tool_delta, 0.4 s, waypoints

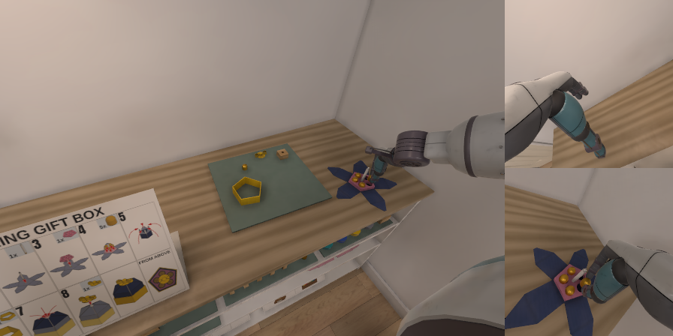R 467 586 563, 0 100 -1, 42 1 91, 6, tips 22 40 153, 24 78 155, 9 56 79. L -584 267 322, 0 100 0, 41 0 -91, 119, tips 22 14 152, 30 -130 154, 6 -130 154. Base. Head -24 44. Camera 1463, 0 69 72, 100 0 0

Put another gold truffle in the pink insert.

R498496518500500500494t501507498i501493498m500499500 L500500500 B500500500 E500500
